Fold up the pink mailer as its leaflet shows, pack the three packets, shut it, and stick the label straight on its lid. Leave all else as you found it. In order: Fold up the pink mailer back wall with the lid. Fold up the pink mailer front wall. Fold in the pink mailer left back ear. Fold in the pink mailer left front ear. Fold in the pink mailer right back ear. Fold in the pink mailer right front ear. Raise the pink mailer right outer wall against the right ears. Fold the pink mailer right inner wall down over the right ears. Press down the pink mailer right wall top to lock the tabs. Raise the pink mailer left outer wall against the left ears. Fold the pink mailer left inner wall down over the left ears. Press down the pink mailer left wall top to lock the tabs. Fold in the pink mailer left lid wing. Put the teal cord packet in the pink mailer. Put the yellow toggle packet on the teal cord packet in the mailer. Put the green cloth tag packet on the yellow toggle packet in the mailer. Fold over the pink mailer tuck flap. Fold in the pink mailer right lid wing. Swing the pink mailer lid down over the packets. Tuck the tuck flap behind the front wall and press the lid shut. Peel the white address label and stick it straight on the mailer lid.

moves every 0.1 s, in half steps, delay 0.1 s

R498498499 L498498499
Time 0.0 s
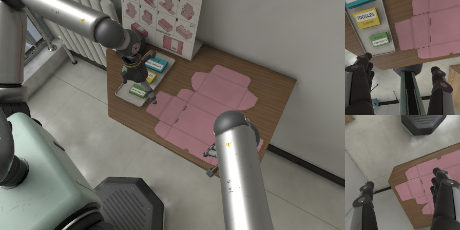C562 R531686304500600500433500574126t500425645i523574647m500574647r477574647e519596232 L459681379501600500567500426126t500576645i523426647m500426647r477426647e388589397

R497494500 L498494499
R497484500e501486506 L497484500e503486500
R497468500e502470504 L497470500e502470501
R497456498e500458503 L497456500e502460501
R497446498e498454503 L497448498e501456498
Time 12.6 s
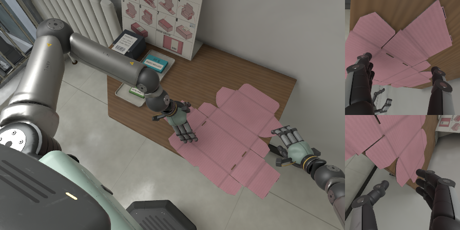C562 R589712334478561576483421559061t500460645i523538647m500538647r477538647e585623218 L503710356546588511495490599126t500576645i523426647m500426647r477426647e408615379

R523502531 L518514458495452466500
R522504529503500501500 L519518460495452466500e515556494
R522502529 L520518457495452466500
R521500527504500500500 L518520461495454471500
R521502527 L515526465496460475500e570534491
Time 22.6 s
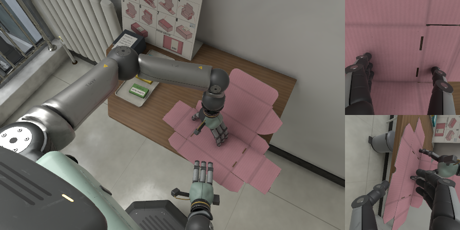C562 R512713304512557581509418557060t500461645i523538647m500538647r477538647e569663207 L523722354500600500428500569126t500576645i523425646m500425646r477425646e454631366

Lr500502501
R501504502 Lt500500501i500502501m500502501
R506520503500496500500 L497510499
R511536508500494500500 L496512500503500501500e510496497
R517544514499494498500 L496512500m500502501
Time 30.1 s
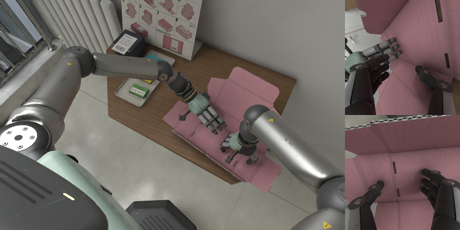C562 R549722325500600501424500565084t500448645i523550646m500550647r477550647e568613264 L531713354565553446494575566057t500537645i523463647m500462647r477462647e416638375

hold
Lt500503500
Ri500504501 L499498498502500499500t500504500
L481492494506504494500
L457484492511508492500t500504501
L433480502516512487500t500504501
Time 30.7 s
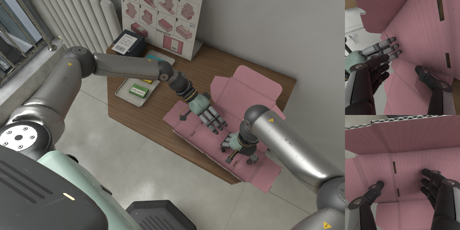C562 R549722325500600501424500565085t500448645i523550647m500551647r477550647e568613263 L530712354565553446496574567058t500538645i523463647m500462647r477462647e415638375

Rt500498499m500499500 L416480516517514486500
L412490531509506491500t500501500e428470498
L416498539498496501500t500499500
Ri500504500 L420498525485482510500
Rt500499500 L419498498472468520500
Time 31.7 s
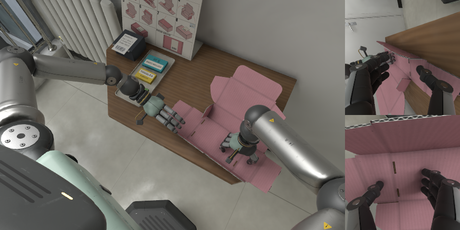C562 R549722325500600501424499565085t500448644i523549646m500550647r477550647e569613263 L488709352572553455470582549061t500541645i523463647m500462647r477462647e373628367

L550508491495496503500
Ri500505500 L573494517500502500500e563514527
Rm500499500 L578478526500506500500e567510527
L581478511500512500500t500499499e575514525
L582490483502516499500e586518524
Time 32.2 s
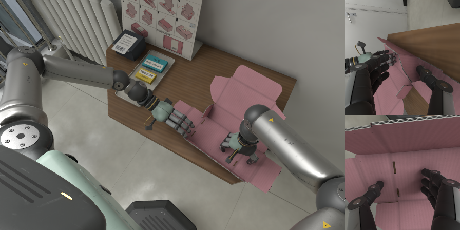C562 R549722325500600501424500565085t500448645i523550646m500550646r477550647e568613263 L499709349572553454465584542061t500541645i523463647m500462647r477462647e382631371

Rt500501500 L570502453502516499500t500498499
L552514433501514502500
L526520431
Rr500499500 L504518444t500499500
Rr500499500 L495512466
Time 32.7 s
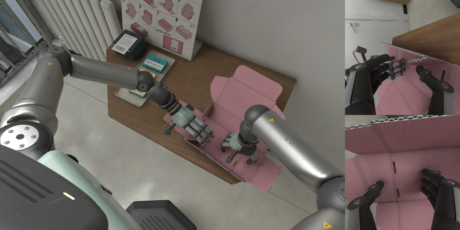C562 R549722325500600501424500565085t500448645i523550646m500551646r477551646e568613263 L515710338565554446470583547060t500540644i523463647m500462647r477462647e399636374

Ri500505501m500498500 Lt500499501
L500496513t500500501
L499486537
L483478561499494498500
Rm500501500 L462478573500488500500t500501500
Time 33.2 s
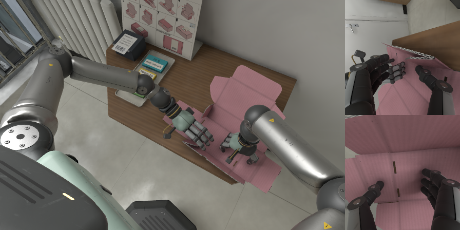C562 R549722325500600501424499565083t500448645i523550647m500549646r477550646e568613263 L515710338565554446470583547059t500539645i523463647m500462647r477462647e399637374

L449486557500486500500
L450492534500488500500
L469498514
Ri500504500
hold
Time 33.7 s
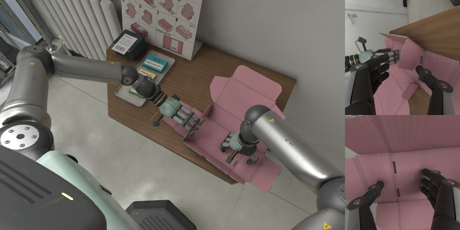C562 R549722325500600501424499565084t500448645i523550647m500550646r477550646e569613263 L504707351570553453466583544059t500539645i523463647m500462647r477462647e386632372

hold
hold
hold
R501482493t500504500i500498500m500496500r500497500e500482500 L499490503511498521500t500503500i500497500m500497500r500497500e517476511
R508450489t500507500i500494500m500493500r500493500 L499480510522496545500t500507500i500493500m500493500r500494500e542454523
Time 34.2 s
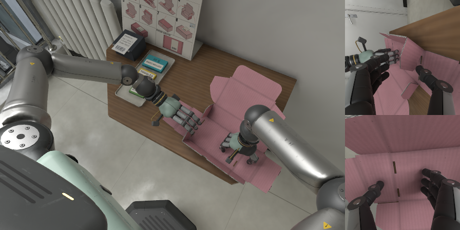C562 R549722325500600500424499565084t500448645i523551647m500550646r477550646e568613263 L504708351569555453464582544060t500539645i523463647m500462647r477462647e386632372

R521414484505502504500t500510500i500489500m500490500r500490500 L500472513528498555500t500510500i500490500m500490500r500490500
R531402474510504515500t500509500i500489500m500495500r500495500 L501476511530498556500t500510500i500490500m500490500r500490500
R547426470519508531500i500495500m500495500r500495500 L511478508532498555500
R558468464527512547500t500494500i500501500m500499500r500499500 L523484506534498554500
R567494464533516553500t500510499i500491499m500490499r500489499 L545490503536498553500
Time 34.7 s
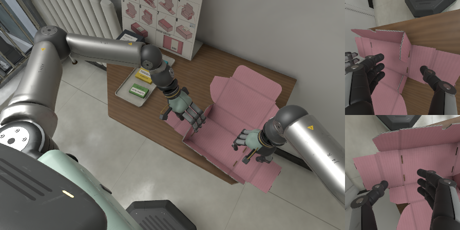C562 R557703320484598511428481567065t500458645i523540647m500541646r477541646e577603247 L504703355534590474432543559082t500550645i523451647m500451647r477451647e404620378

R567502464534516554500t500501500i500498500m500499500r500499500e533552375 L560500497537498551500e702454475
R563506466536514553500t500507499i500497500m500497500r500497500e517552397 L553526494530500538500e673462459
R560506468537512551500t500499500i500502500m500502500r500502500 L538552495523500526500e636474456
R550510480542500539500i500501500m500501500r500501500 L516570500
R544514492549488523500t500499500 L504574503505500504500e543524479
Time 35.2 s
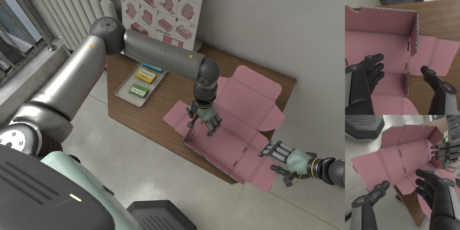C562 R573703312445571544458431559058t500461645i523538646m500537646r477537646e586616216 L517710355500600499423501564083t500551645i523450647m500450647r477450647e447611372

R525518509550476500500 L496564502
R511518524549468481500 L498542501
R502518529546466471500 L497520499
R499518528545466469500 L496510500
R500520530546466468500
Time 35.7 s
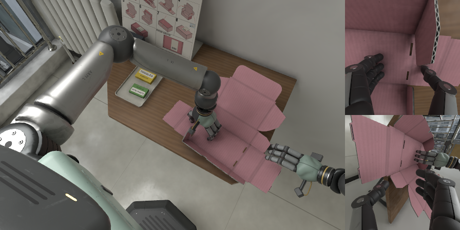C562 R579708316436554555442419511060t500460645i523538646m500538646r477538646e585626217 L517721355501600500423501564083t500551645i523450646m500450646r477450646e453615370

R503520530545466469500
R503520530542468468500
R501516527539470472500
R500508516524482482500
hold
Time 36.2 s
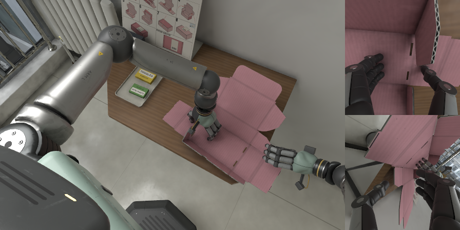C562 R580713324433550555427443463060t500460645i523538646m500538646r477538646e582630228 L517721355501600499423501564083t500551645i523450646m500450646r477451646e452616370

Lt500501500r500499501
R497498499500500500500
hold
R496502502 Lm500499501r500498501
R480514509 L497510499
R460522515 L497512499
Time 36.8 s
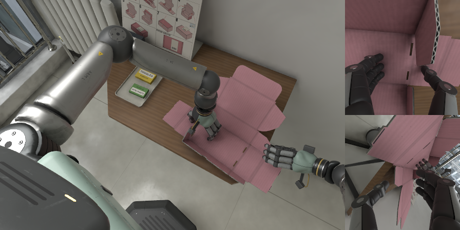C562 R579713324433550555426445461060t500460645i523538646m500538646r477538646e582631229 L517721355501600500423501564083t500552645i523450646m500450646r477451646e452616370

R445512507496502502500
R443492495492506502500 Lm500498500
R436470487487510505500
R428456489483510507500 Lr500497500
R422460508482510510500e506476485
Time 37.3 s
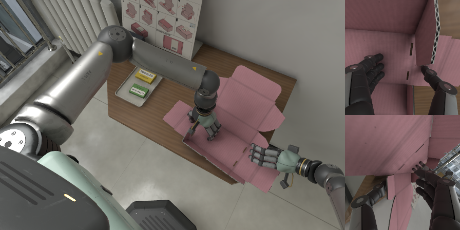C562 R564712324435552555426440469061t500459645i523538646m500538646r477538646e584628221 L517721355501600500423501564083t500552645i523450646m500451647r477451647e452616370

R420476532484512513500e499494512 Lt500500499
R435500556484512513500 Lm500497500
R451518570483512514500
R474526566485512515500t500502500
R493526549488512511500t500502501 Lt500500501r500497501
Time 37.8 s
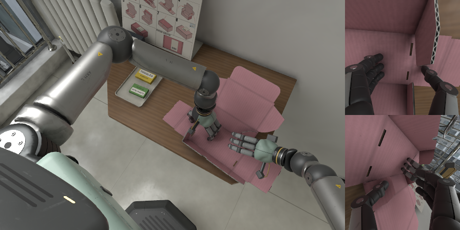C562 R547711336435553554431428488060t500460644i523538646m500538646r477538646e581631231 L517721355501600499423502564084t500552644i523450646m500450646r477450646e452616370

R501516527 Lm500498501
R501504511498502501500
Rt500497501 L496512497502500504500
hold
R498498496t500495500
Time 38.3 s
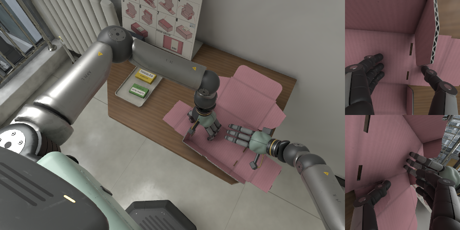C562 R547713341435553555434425494056t500464645i523538646m500538646r477538646e580633235 L517721355502600500423501564084t500552645i523450646m500450647r477450647e452616370

R499488478507496496500
R504478457513490491500t500495500
R522472436516486487500 L496512497r500497500
R540474424516486487500t500497500 Lm500498500
R551490422508496493500t500499500
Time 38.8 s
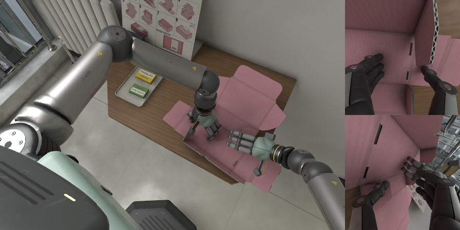C562 R550709331435553555429432482061t500459645i523538646m500538646r477538646e584628222 L517721355502600500423501564084t500551645i523450647m500450647r477450647e452616370

R550502425499506503500t500501500
R530508418485520515500e503494426
R505506409472532524500
R480504404470538528500
R459504406472536529500 Lm500499500
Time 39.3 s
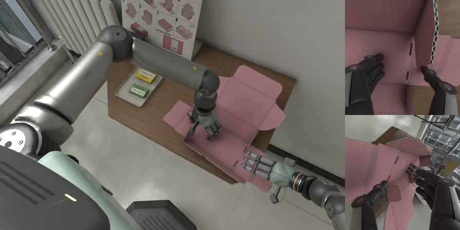C562 R559709311438553559433425497061t500459645i523538646m500538646r477538646e585626205 L517721355501600500423501564084t500551645i523450646m500450647r477450647e452616370

R440508423477530524500
R434514449481524519500
R454514502490512510500
R477510546e511512549 Lr500496500
R501488572500498500500
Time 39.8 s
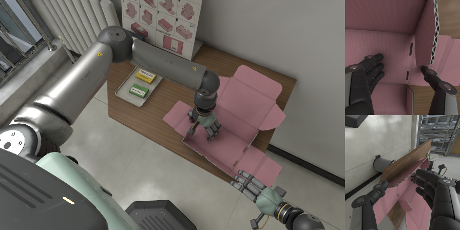C562 R546712295444553563452417527061t500459645i523538646m500538646r477538646e581628187 L517721355501600500423501564084t500552645i523450646m500450647r477450647e452616370

R508468578500494500500
R490468578500488500500
R463482575500484500500t500502499
R439502560502484499500
R424516541502486499500 Li500500501
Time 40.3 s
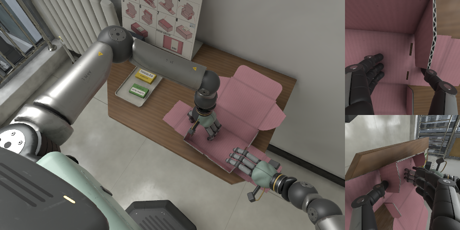C562 R543707315439553558450416524061t500459645i523538646m500538646r477538646e584629205 L517721355501600500423501564084t500552645i523450646m500450646r477450646e452616370

R431526515t500502500e496518539
R446526497500498500500 Lt500500499
R473516492
R490506494
R515492499t500499501
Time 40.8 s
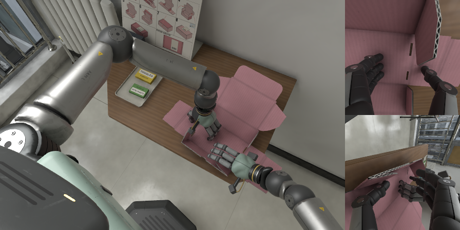C562 R529712319436553555448417520058t500462644i523538646m500538646r477538646e584632214 L517721355501600499423501564084t500551645i523450647m500450646r477450646e452616370

R541480500t500498501 Lt500500501r500497500
R569472488500508500500t500498501 Lm500500501
R581476465498514501500
R589486445493514504500t500499500
R588496441489510506500
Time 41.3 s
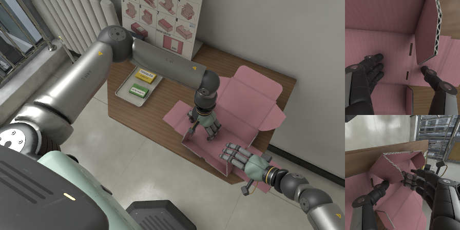C562 R541708316438553558450417523060t500461645i523538646m500538646r477538646e584629207 L517721355501600499423501564084t500551645i523450647m500450647r477449647e452616370

R597500448483506507500e503474480 Lr500502500
R605502455481500508500e504472507
R604508457487498505500 Li500499500m500499500
R596516459492500502500
R576536468 Lr500501500
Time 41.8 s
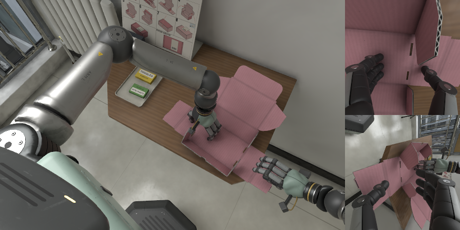C562 R568708302437557554456418535060t500460645i523538646m500538646r477538646e585623202 L517721355501600499423501564084t500552645i523451647m500450647r477449646e452616370

R550550484
R523560497 Lr500501500
R506552506
R498532505 Lr500502500
Li500498500
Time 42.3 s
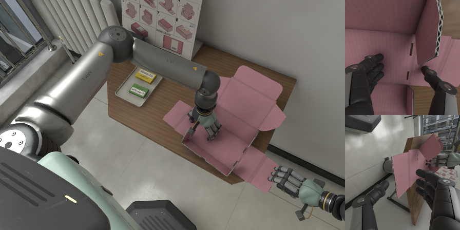C562 R581722298437557553456418537060t500460645i523538646m500538646r477538646e584630209 L517721355501600500423501564084t500552645i523451647m500450646r477449646e452616370

R498500501
hold
R495498503 Lt500499500r500502501
R485498510
R471498518
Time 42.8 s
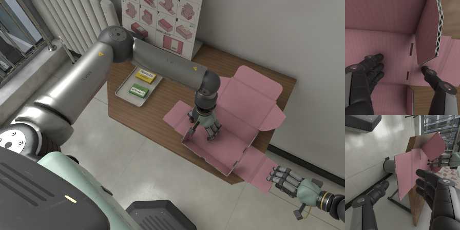C562 R580722299438557553456418537060t500460645i523538646m500538646r477538646e584630209 L517721355501600500423501564084t500552645i523451646m500450646r477450646e452616370

R465492524500498500500
R467480523
R474456519501500502500
R479436516505500504500 Li500498501m500499501
R478420519511500512500e505478484 Lt500499500
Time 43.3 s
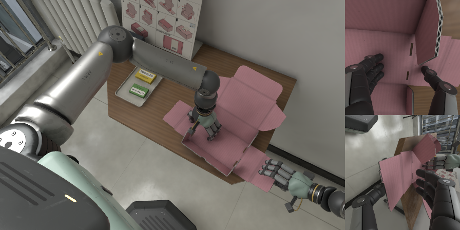C562 R573716304437556553457417536060t500460645i523538646m500538646r477538646e584629208 L517721355501600500423501564084t500552645i523450646m500450646r477450647e452616370

R471418522515500519500 Li500497501
R465418528521500525500 Lt500499499i500497500
R458424532525500530500t500502499 Lr500503500
R451436540527500533500
R443448547527500533500
